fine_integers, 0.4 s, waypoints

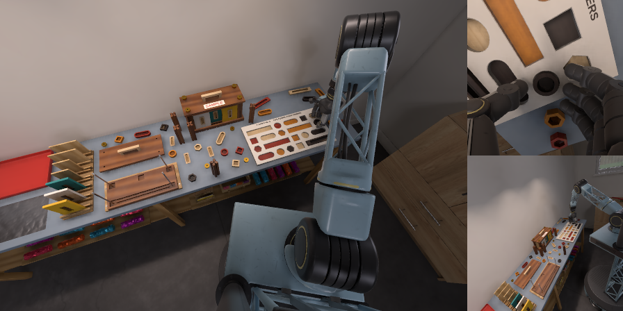R 802 -171 828, 1 0 -100, 100 -6 1, 50, tips 0 -37 176, 30 35 178, 0 36 178, -30 35 178. Base. Camera 6 212 1722, 48 7 -87, 14 -99 0
80214,-17059,82782,22792,21545,65,5040,0,-3731,17566,3034,3536,17781,0,3639,17803,-3034,3529,17809,0,0,0

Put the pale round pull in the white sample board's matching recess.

84888,-19566,85064,23438,20886,-39,5377,0,-3930,17566,3034,3717,17761,0,3772,17786,-3034,3721,17762,0,0,0
